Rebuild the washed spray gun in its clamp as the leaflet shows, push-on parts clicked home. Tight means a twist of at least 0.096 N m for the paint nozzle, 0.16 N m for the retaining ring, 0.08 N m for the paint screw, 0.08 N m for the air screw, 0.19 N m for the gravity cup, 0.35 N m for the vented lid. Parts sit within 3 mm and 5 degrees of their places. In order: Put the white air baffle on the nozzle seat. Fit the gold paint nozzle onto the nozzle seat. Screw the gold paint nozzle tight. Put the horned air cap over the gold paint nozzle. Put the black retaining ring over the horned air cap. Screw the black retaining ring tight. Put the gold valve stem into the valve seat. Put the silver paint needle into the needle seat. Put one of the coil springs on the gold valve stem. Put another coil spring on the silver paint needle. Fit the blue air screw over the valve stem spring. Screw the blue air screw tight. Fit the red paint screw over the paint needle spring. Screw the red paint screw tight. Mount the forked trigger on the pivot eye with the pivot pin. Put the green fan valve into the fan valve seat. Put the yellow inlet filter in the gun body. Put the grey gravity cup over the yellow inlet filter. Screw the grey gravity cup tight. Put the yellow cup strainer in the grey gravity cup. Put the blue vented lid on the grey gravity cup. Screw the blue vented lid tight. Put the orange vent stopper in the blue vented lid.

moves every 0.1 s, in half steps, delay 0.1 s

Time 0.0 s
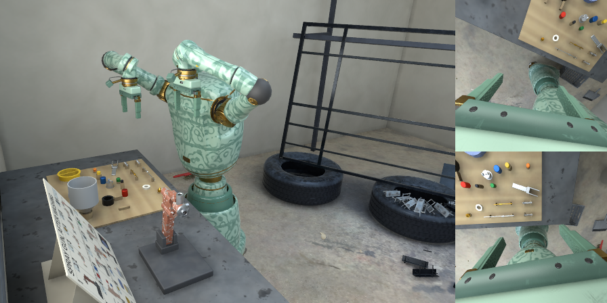C522 R399616631500600501433499574110e362566692 L466595577500600500433500574110e530568559

hold
R501500502 L501498502
R504500500499502498500
R509500500499504494500e501498502
R515500499499506489500e500498504
R520500499500508487500e499500503
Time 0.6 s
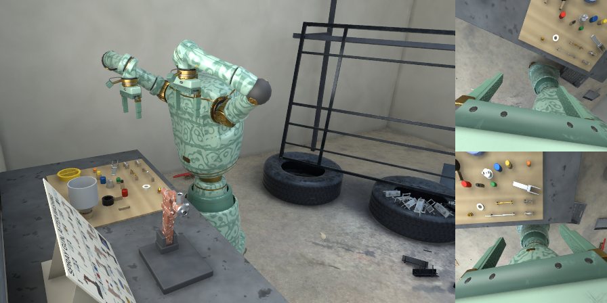C522 R401616630504600501435502576110e362566693 L466595577500600500433500574110e530568560

R526500498500512482500e499500503
R534498496499516478500e498500505
R539496493499520473500e498500505
R543492491499524469500e496502509
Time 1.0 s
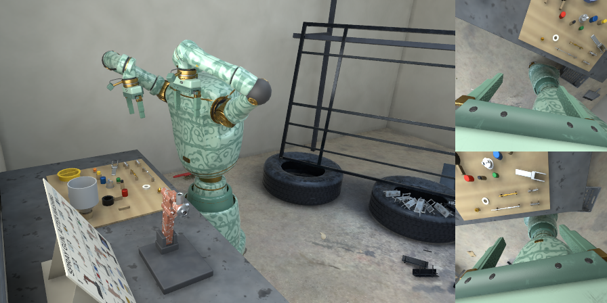C522 R408616629520598499446512583110e362566694 L466595577500600500433500574110e530568560

R548486488501528463500e496502509
R552480483503532458500e497500511
R554474478502538453500e496500514
R554464474505544450500e496500514
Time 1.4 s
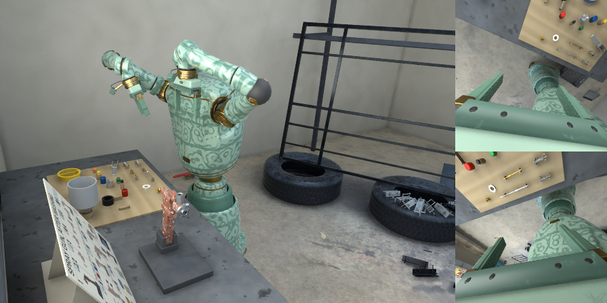C522 R419612625547588492474523594110e361566696 L466595577500600500433500574110e530568560

R550452467509550445500e496500514
R540444456514554441500e496500514
R529436448515560435500e495502516
R515428438518566432500e493506517 L500500500
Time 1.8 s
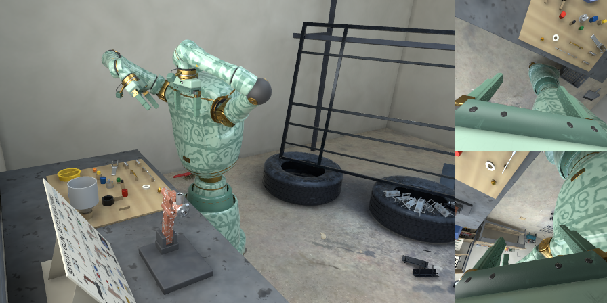C522 R428601616573563473523514596110e361565698 L466595577500600500433500574110e530568560

R496424432523568429500e495502516
R474426425529570426500e495502516
R451430420531574422500e495502516
R424440420534576419500e493506517
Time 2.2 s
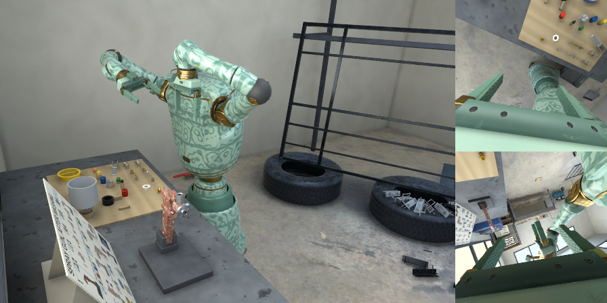C522 R423585599575530441566470569110e361565701 L466595577500600500433500574110e530568560

R399454425536578415500e494504519
R381472434538578414500
R366486444539580411500
R359494460536580406500
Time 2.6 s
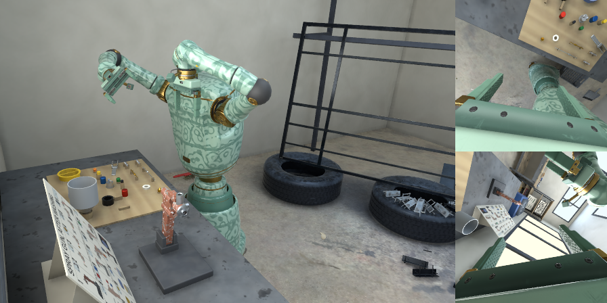C522 R397579584543513410552415513110e360566705 L466595577500600500433500574110e530568560

R355498479531578400500
R359502498527576397500e483528518
R370510515523572395500e480534518
R387524531521568398500e482534517
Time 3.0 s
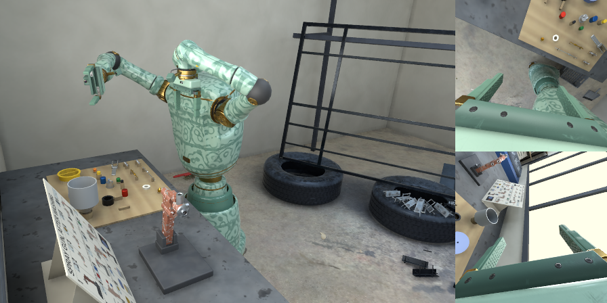C522 R367580583498518402474405483110e357570709 L466595577500600500433500574110e530568560

R405534544521562403500e484532520
R424544554521558407500e485530519
R440550561521554412500e487530518
R458552565523550420500e490526515
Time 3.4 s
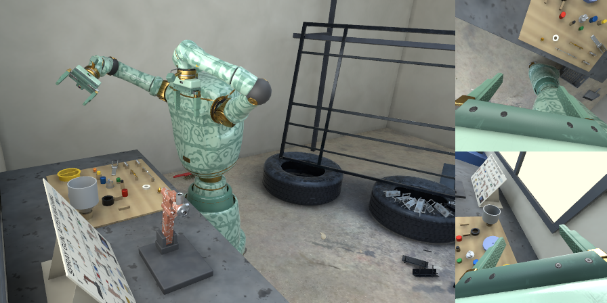C522 R350589594477543413415448497110e353577713 L466595577500600500433500574110e530568559

R473552569524546426500e490526512
R486544568524540435500e492522515
R497540567524534442500e495516516
R503534564523530449500e496514514
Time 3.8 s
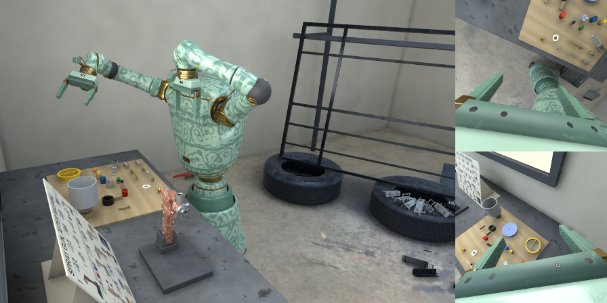C522 R346599609480568430403494522110e352582717 L466595577500600500433500574110e530568559

R506526558520526457500e496516514
R508522553519524463500e496516509
R507518548517520468500e496514509
R506512542515514474500e498510508
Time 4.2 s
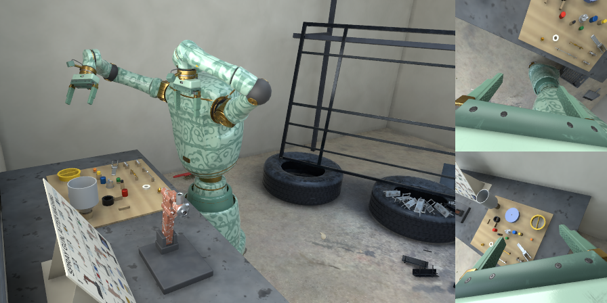C522 R348604620490581443410517540110e351586720 L466595577500600500433500574110e530568560

R507508535512510480500e498508505
R507506526510508485500e499504503
R505504518508506489500e499504503
R504500512503504494500e499504503
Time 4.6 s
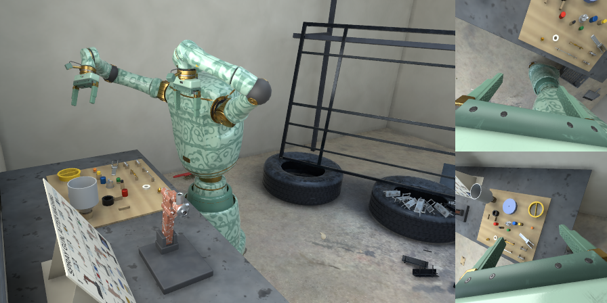C522 R349605626497586449415525547110e351587721 L466595577500600500433500574110e530568560

hold
hold
hold
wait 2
R499516541508508502500 L501500502500454500460
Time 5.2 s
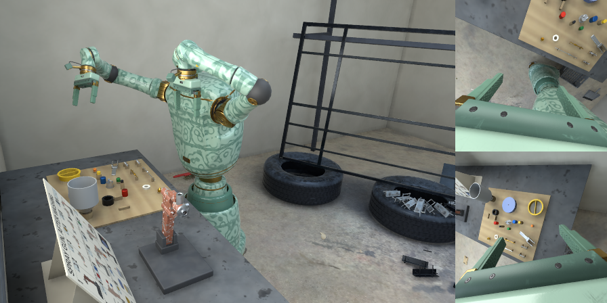C522 R349605627497587450416525548110e351587721 L466595577500600500433500574110e530568560

R498534581514516506500 L496504502500414500460
R497540601517520507500 L477528508500430500460
R495542602518520508500 L456554510502462499479
R496540595518520508500 L446568513505476502500
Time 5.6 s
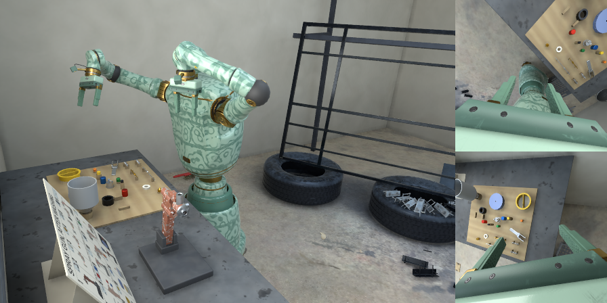C522 R348612644488591459421516560110e353589736 L463599578500600500407500537051e525570557

R496534586518520508500 L447568519508478502500
R498526569518520508500 L452566530512478505500
R498518551515520508500 L457562534512480505500e470526482
R499510528511512503500 L466552529512480505500
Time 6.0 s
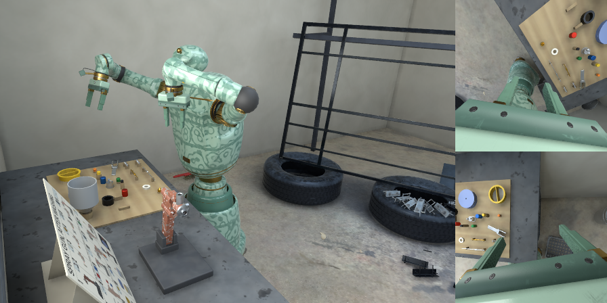C522 R348619660476593473431503572110e356591744 L452614583499600506402497520051e516576552

R500504509505504502500 L476536522511480503500
L488518511
hold
R501498502 L501498502501500502500
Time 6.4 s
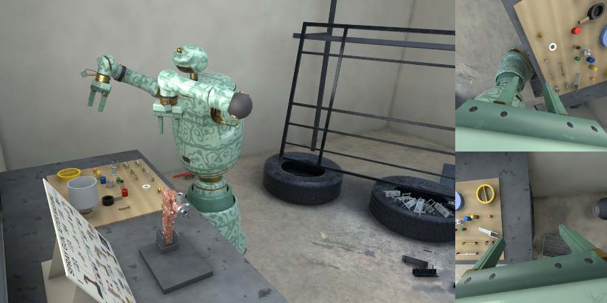C522 R347620663474594477433500575110e356590744 L447621587496599512401495509051e514579551

hold
L500500500
hold
R501494502 L501496502
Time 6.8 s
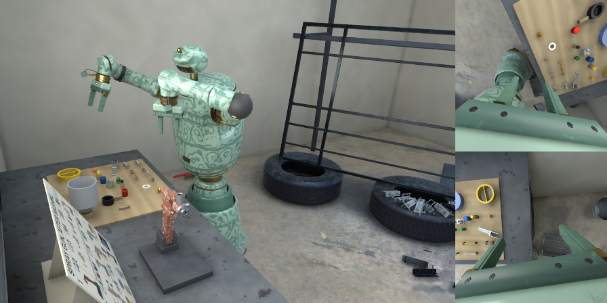C522 R347620663474594477433500575110e356590744 L447620587496599512401495509051e514579551

R504482503e503488501 L504482503498500501500e500496500
R504468503e504476500 L504466503e498488501
R504454503498500501500e504466500 L504454503e497480504
R503458501e504466500 L501460502e497476504
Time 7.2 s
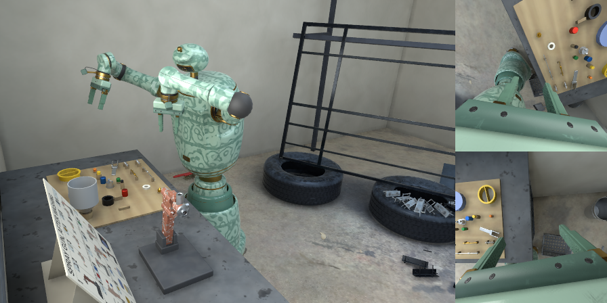C522 R348615663474594477433500575110e357585744 L448615587495599511401494509051e514576551

R501460502e506462499 L500462500e501468506
R500460500e507460501 L500460500e504466507
R501466502e505466502 L503466501e503472505
R501464502e505464502 L501466502e503470505
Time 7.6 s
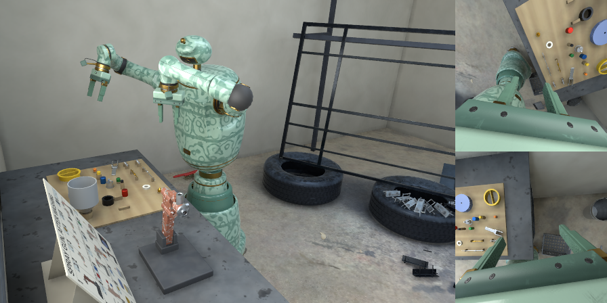C522 R348606663474594477433500575110e358577744 L448606587495599511401494509051e514570552

R500456500e506456499 L500458500e502460508
R500456500e506456499 L500456500e502460508
R500458500e506458499 L500458500e502462508
R500466500e506462499 L499464498e501466506
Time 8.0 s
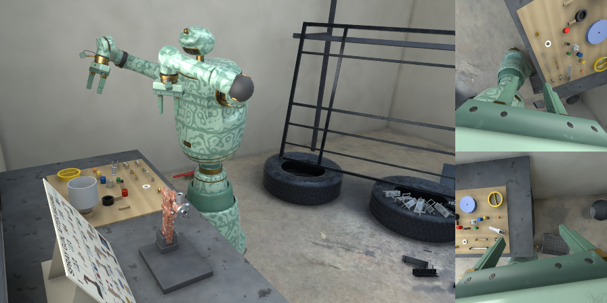C522 R348597663474594477433500575110e360568744 L448597587495599511401494509051e514561554

R499476498502500499500e504466500 L499476498e505470504
R499486498e502478499 L500486500e502480504
L500498500502500499500e502498499
Le497504499
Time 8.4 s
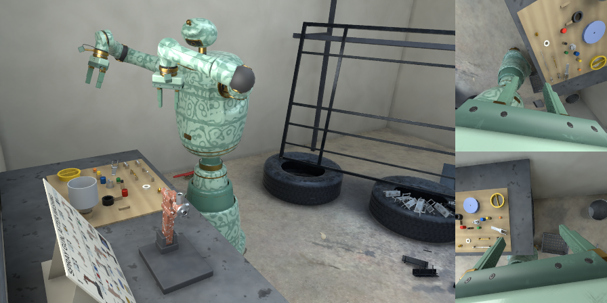C522 R348592663474594478433500575110e360563744 L448593587495599512401494509051e514557555

hold
hold
hold
B500505495
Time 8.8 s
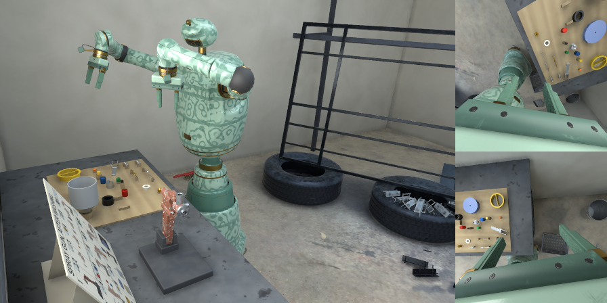C522 R347592663474594478433500575110e360563744 L447593587496599512401495509051e514557555

R500500500 B502517485
B503530473
B504540464
B505544461
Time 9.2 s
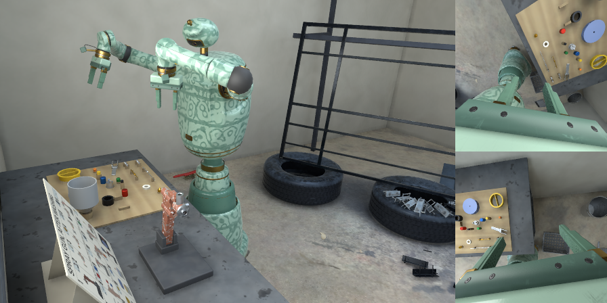C522 R352593663473594479438500578110e372563744 L447593582497599512401495515051e511557543

B505542462
B504534469
B502521481
hold
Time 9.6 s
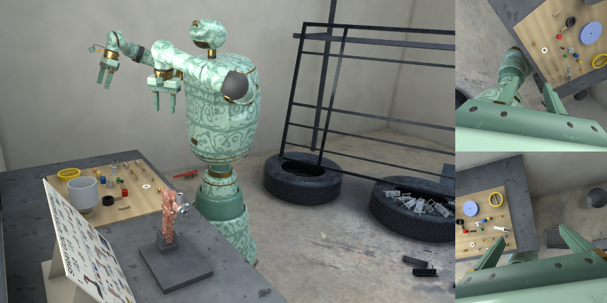C522 R360592663471594482446499584110e386563742 L446593572498599513403494525051e507557530

hold
hold
hold
hold
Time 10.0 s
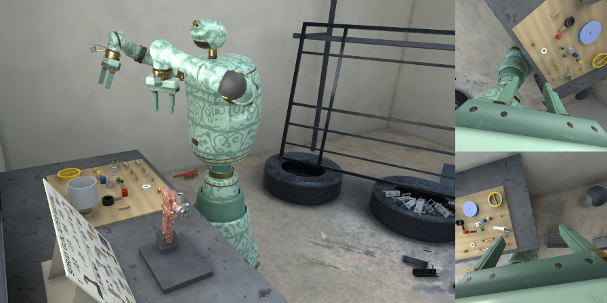C522 R360593664471594482447500585110e386563742 L446593572498599513403495526051e507557529

hold
hold
L501498502
hold
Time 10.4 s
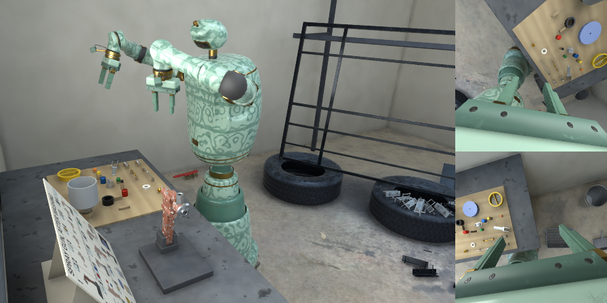C522 R360593664471594482447500585110e386563742 L446593572498599513403495525051e507557529

hold
L472534494491492496500
L444568489483486489500
L434582487480484488500
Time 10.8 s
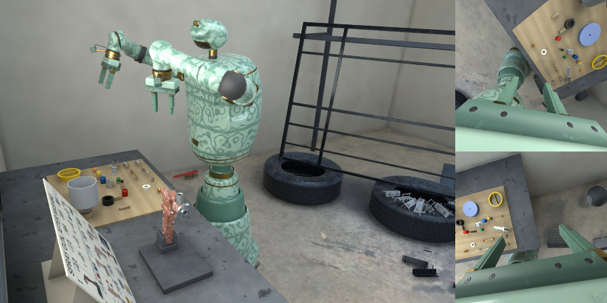C522 R360592664471594482447499585110e386563742 L442598571500600508402498522051e500558531

L441586486480482492500
L454590490479482495500
L464594496480482497500
L471600504482482500500
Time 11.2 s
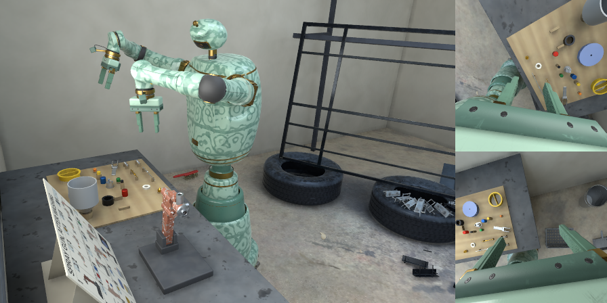C522 R360592663471594482447499585110e386563742 L430617569507600495401507508051e486564534

L480602509483482502500
L490604512483484502500
L496602514484484504500
L499602514487484505500
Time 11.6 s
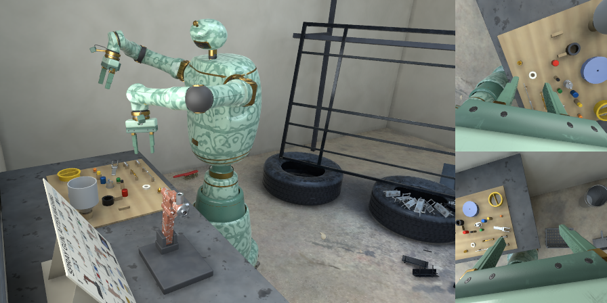C522 R360592663471594482447500585110e386563742 L426639571508598483400507494051e477575538

L499602514488484507500e477568517
L499592512489484508500
L501576506490484507500
L502542504496490505500
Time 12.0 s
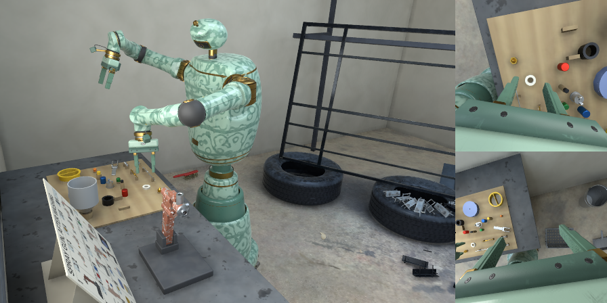C522 R360592663471594482447500585110e386563742 L425660573506597476402502481051e473588541

L501514502
hold
hold
hold
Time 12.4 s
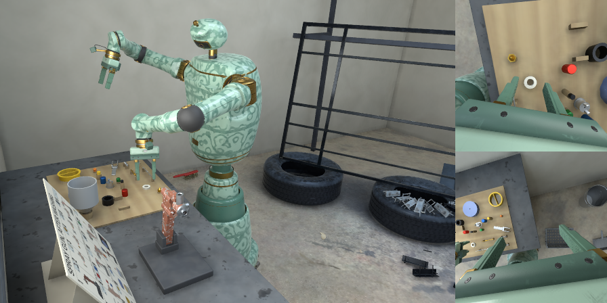C522 R360592664471594482447500585110e386563742 L425664574506597475402500478051e473589542

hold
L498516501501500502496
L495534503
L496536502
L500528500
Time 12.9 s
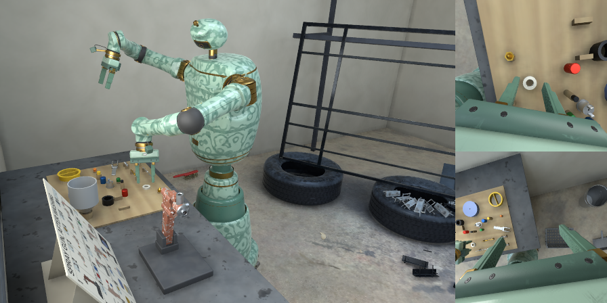C522 R360593664471594482447500585110e386563742 L425670574505597475402500478047e472593543

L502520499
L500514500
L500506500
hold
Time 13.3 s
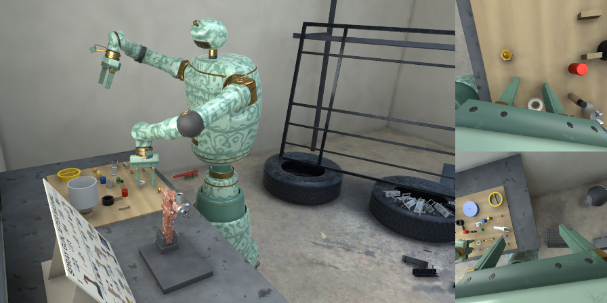C522 R360592664471594482447500585110e386563742 L424673574505597475402500478047e472595543

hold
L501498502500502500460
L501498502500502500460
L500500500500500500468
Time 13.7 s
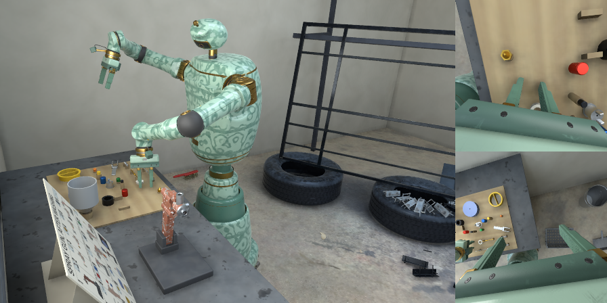C522 R360592664471594482447500585110e386563742 L425673574505597475402500479004e472595543

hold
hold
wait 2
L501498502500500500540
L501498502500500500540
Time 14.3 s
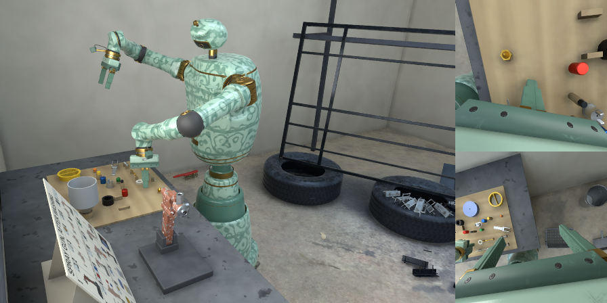C522 R360592664471594482447500585110e386563742 L424673574505597475402500479003e472595543

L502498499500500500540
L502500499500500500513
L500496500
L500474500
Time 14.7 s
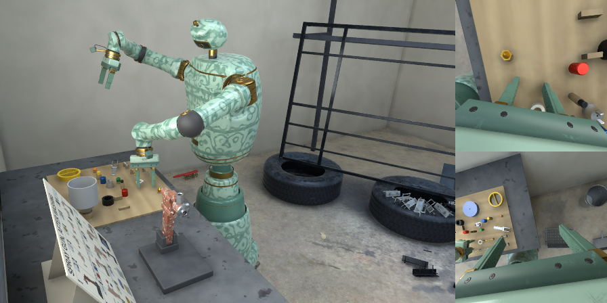C522 R360592663471594482447500585110e386563742 L425673574505597475402500479047e472595543

L501454502500500500503
L504458500
L506470499
L504484500
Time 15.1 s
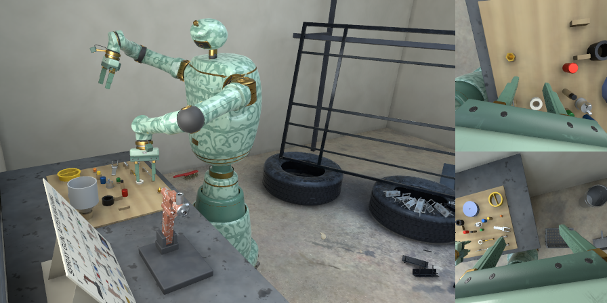C522 R360592664471594482447500585110e386563742 L425665574505597475402500479050e473589541

hold
hold
hold
L484494517498486501500
L470490537498474501500
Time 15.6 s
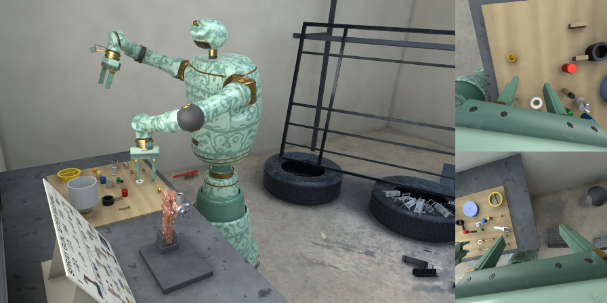C522 R360592663471594482447499585110e386563742 L424663575506597475403499475050e471589543

L464490547500470500500
L464494544500468500500
L476504531500468500500e471520531
L489512517500472500500e484524522
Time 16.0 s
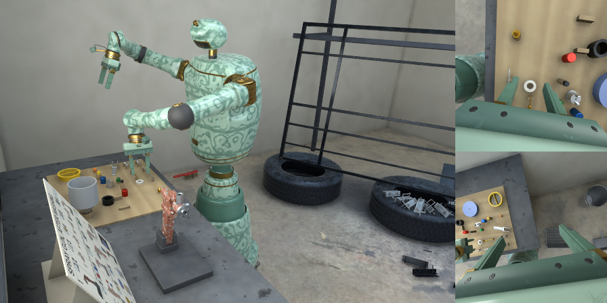C522 R360593664471594482447500585110e386563742 L417663584512597477412500453050e463591551

L497510506498484501500e494514510
hold
L501500502500500500500
hold
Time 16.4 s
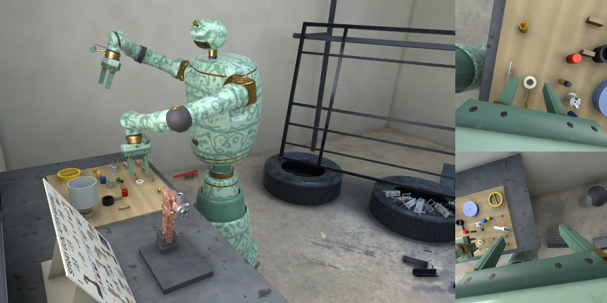C522 R360592664471594482447500585110e386563742 L416664585514596477416500446050e462593552

hold
L498516501501500502497
L496534502504502503500
L498536501
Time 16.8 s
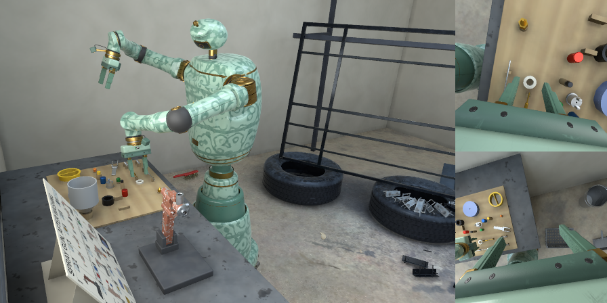C522 R360592664471594482447500585110e386563742 L416668585513597479415500447047e462596553

L500528500
L500520500498500501500
L502514499
hold
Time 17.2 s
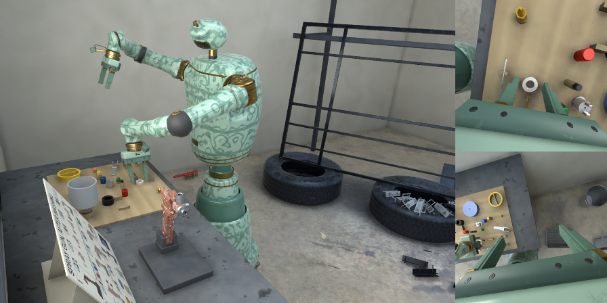C522 R360592664471594482447500585110e386563742 L415673585513597478415500447047e462599554

hold
L500498500500500500460
L500498500500500500460
L501500502500500500460
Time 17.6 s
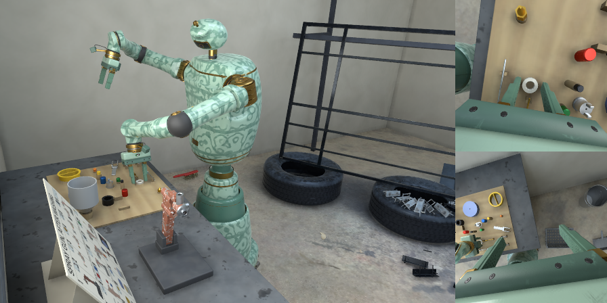C522 R360592664471594482447500585110e386563742 L415673585513597478415500447030e462599554

L501500502500500500490
L500500500500500500490
L502500499500500500490
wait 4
L500492500
L500482500
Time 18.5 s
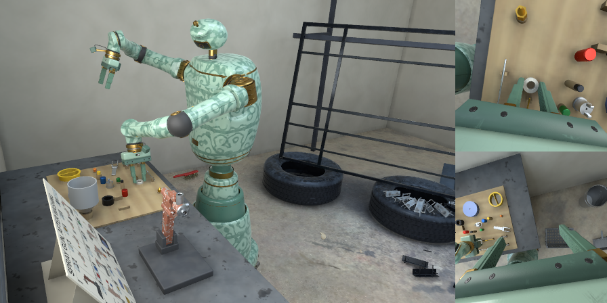C522 R360593664471594482447500585110e386563742 L416672585513597478415500447029e462598554

L500470500
L504460500503498501500
L524446494513494507500
L547436486522488511500
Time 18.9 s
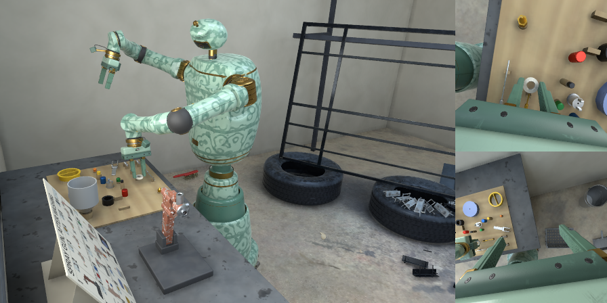C522 R360593664471594482447500585110e386563742 L418664584511598482416499445029e465594549

L570448474527486513500e599500422
L587468467529484512500e624512423
L597486464528484510500e640518435
L598496466528484510500
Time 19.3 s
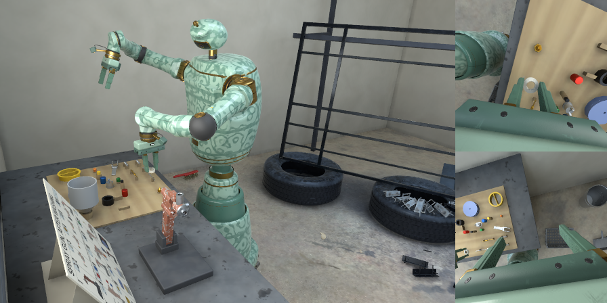C522 R360592663471594482447500585110e386563742 L435656578502600503423503437029e491595533

L593498466528484510500
L582496470528486510500
L562494481530486509500
L542492489528486506500
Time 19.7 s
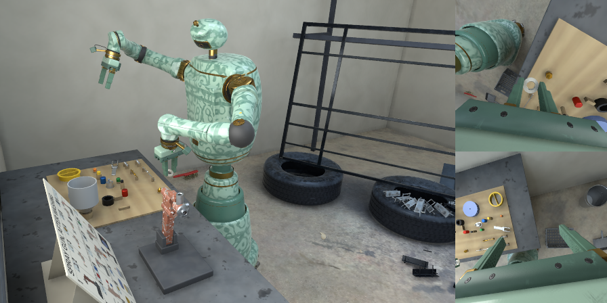C522 R360592663471594482447500585110e386563742 L452655572492597524430512430029e521596527

L521494493518492504500
L507498496505498502500
hold
hold
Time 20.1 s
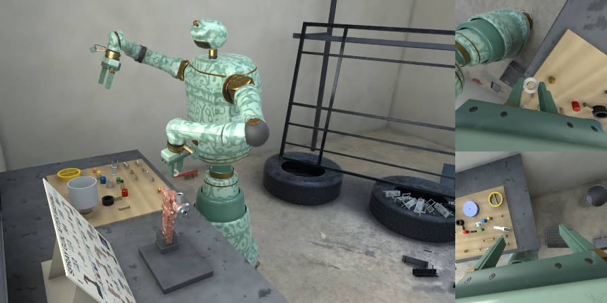C522 R360593664471594482447500585110e386563742 L455654571490594531432517429029e527595528

B500501499
B499505497
B498511495
B496517492
B495523489
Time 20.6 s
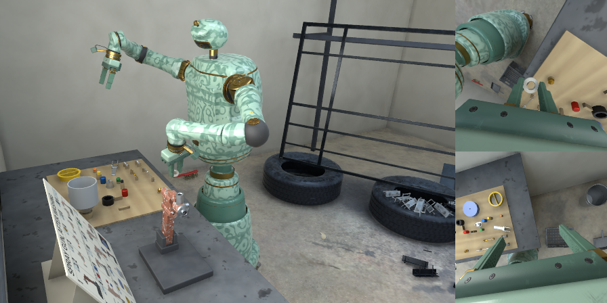C522 R362593663471594482448500585110e391563740 L456654569491595531431517429029e528595524

L503500501 B495529486
B494533483
B493537481
B492542480
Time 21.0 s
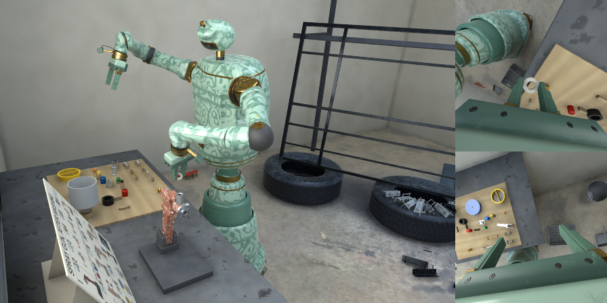C522 R371593659470594484452500587110e404563735 L461654561492595532428517433029e531595512

B491545478
B491547476
B491550475
B491552475
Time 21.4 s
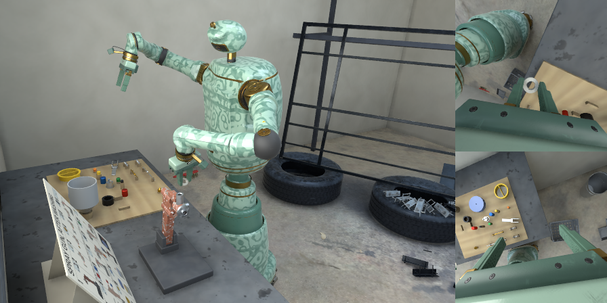C522 R386592653469594486458500591110e424563726 L468654549494595532424516438029e534595495

B490553474
B490553474
B491552475
B491551475
